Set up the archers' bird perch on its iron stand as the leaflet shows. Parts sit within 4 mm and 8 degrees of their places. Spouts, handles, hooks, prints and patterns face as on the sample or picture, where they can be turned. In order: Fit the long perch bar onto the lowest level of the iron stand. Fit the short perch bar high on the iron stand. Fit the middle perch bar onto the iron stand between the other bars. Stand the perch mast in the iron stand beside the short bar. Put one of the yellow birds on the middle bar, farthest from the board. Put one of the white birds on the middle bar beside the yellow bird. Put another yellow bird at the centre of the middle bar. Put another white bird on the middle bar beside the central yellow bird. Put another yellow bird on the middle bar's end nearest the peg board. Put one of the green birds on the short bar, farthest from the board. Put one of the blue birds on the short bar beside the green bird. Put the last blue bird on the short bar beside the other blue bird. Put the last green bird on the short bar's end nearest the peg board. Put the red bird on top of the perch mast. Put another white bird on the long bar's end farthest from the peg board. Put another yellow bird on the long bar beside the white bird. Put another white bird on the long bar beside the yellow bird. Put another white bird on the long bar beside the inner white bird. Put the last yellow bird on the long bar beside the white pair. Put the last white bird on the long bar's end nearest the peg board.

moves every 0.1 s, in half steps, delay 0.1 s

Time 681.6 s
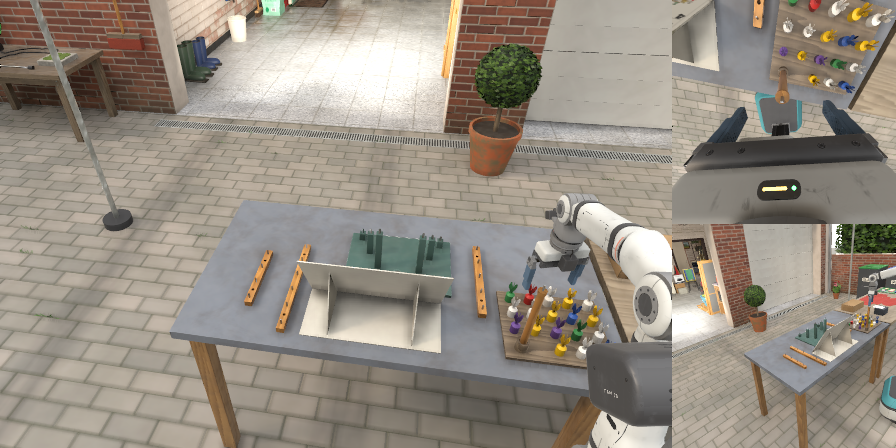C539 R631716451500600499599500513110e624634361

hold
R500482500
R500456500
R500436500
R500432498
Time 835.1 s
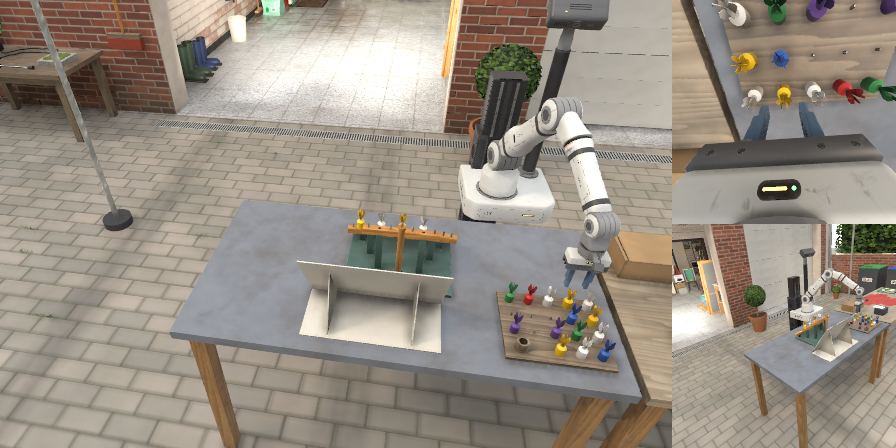C539 R677761492500600501401500515042e669658574

R500528500
R500558500
R500586498
R500588500
R500572500
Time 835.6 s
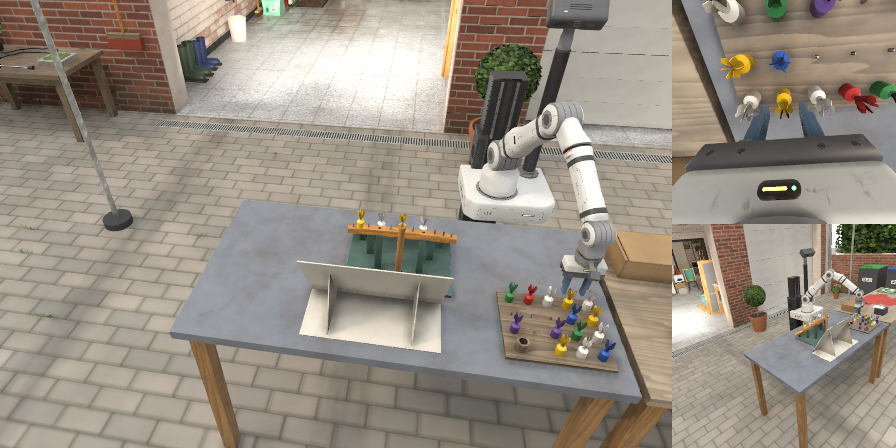C539 R677775492500600501401500515042e669664569

R500550500
R500524500
hold
hold
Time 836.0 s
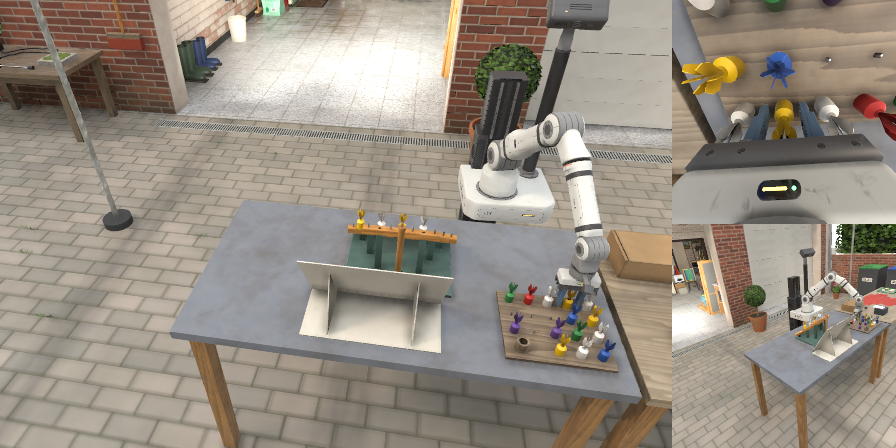C539 R677782492500600501401500515042e670667566

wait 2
R500500500500502500478
hold
R500500500500500500500
hold
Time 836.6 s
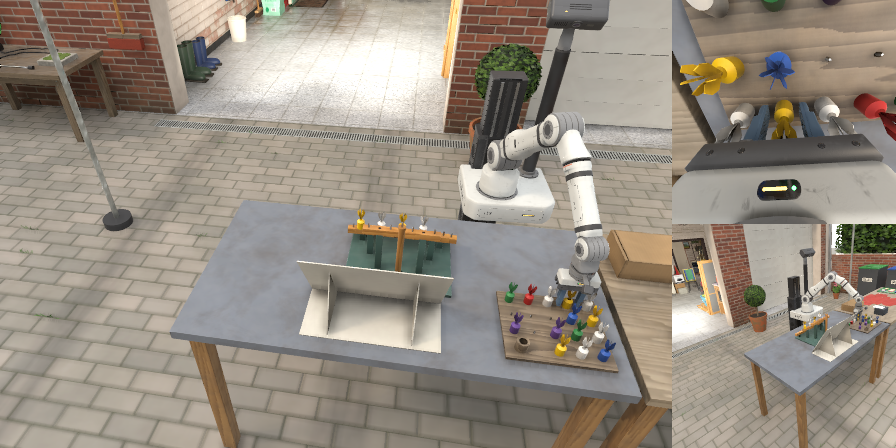C539 R677782492500600501401500516030e670667566

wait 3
R500500502500500500492
R500496500
R500492500
R500476500
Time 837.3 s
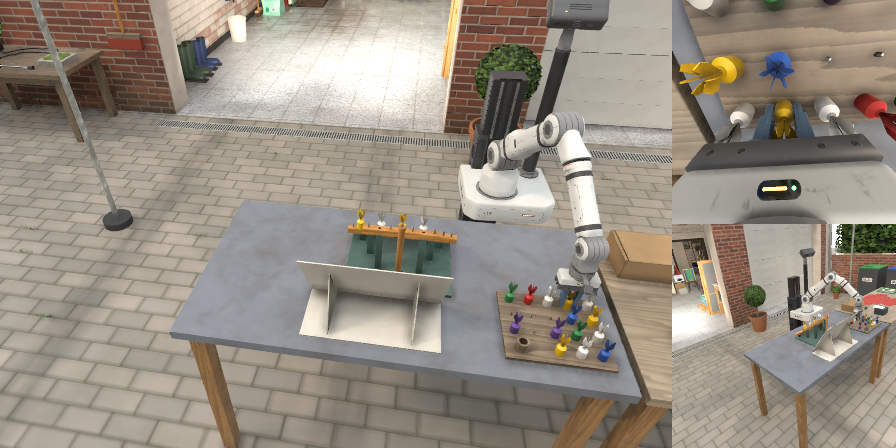C539 R677781492500600501401500515025e670667567

R500456500
R496430502
R490406506
R473396517
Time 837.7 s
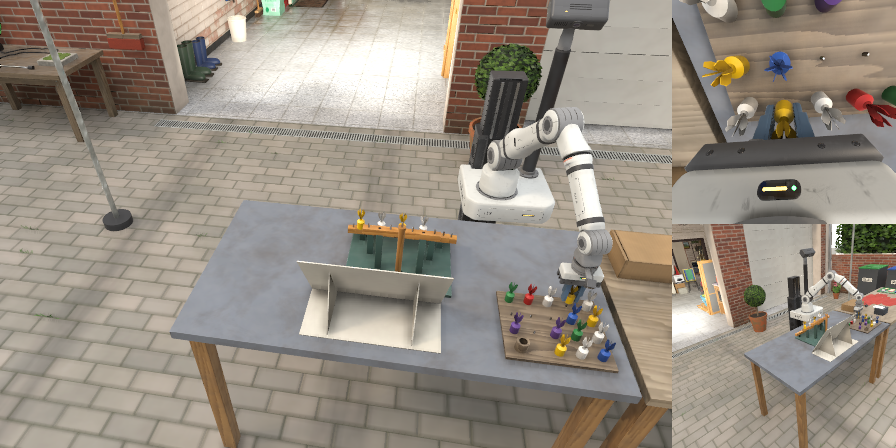C539 R677772492500600501401500515025e669661572

R451404530
R429424542
R416442551
R408454555
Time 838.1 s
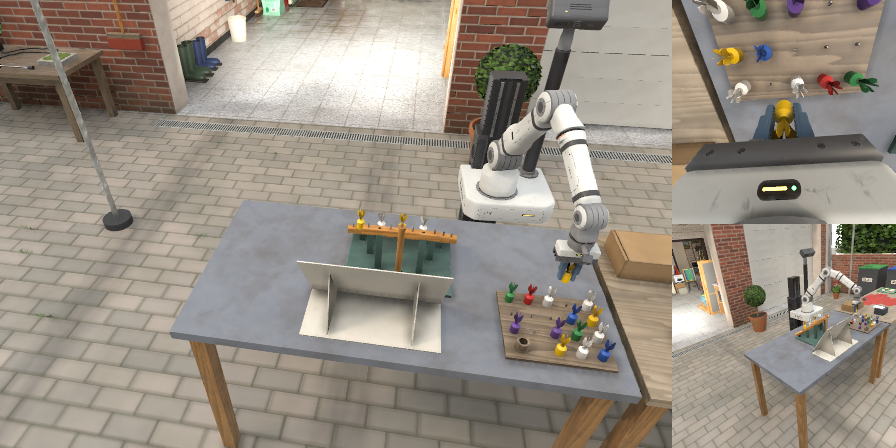C539 R664752500500600500401500515025e663651583

R402466557
R400474557
R400480559
R402480559
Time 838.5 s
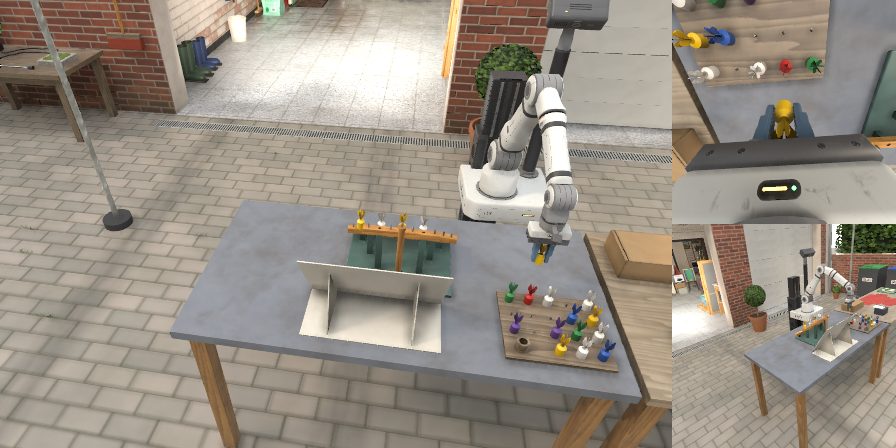C539 R647747510501600500401501515025e655644594

R402482559500502500500
R400480557
R400480557
R400480559
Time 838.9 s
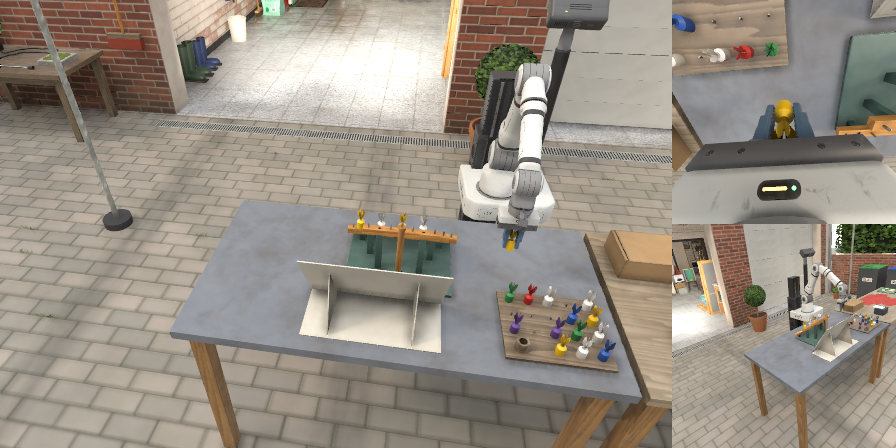C539 R625743523501600500401501516025e649641603

R402482559
R400482559
R400482559
R400484557
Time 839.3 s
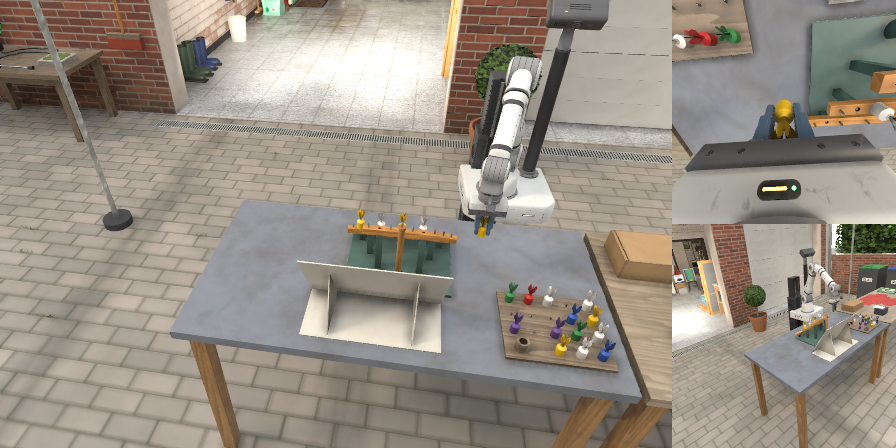C539 R605739536501600500401501516025e644639609

R402490557
R418506549502502502500
R443528534
R471538517
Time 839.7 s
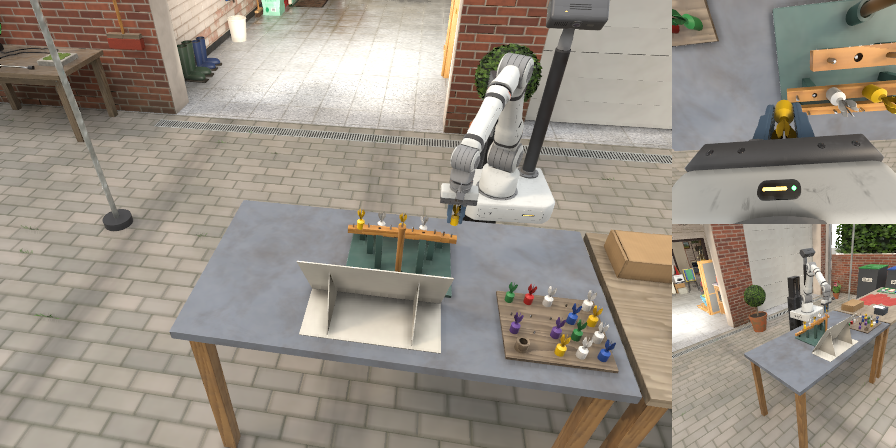C539 R590739545501600500401501517025e639639612

R488530506
R498516502
hold
hold
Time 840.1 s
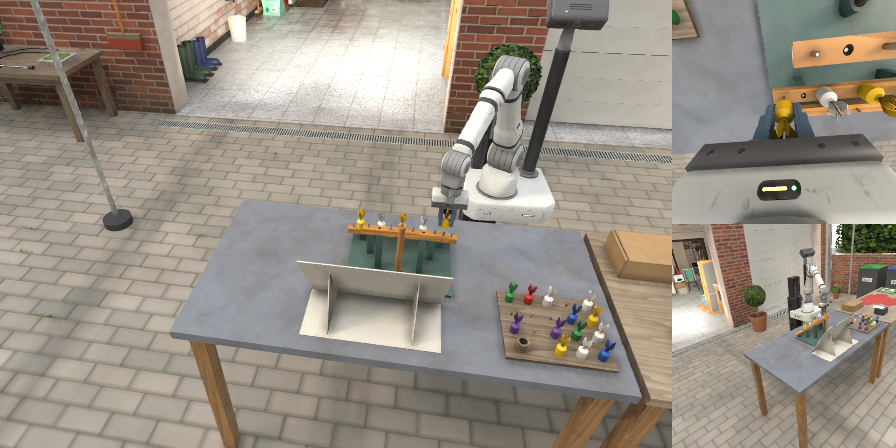C539 R587744546501600501401500517025e637640610

hold
R500514498498500500500
R500530498
R500538500
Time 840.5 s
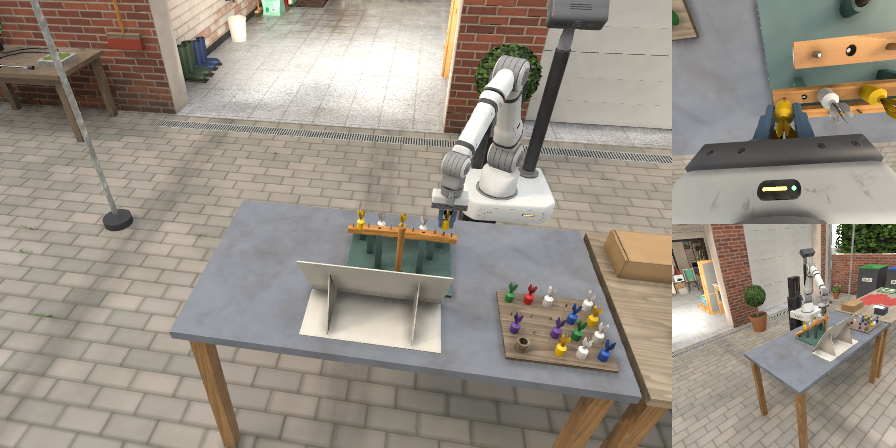C539 R587747546501600500401501517025e636641610

R500532500
R500526500
R500522500
hold
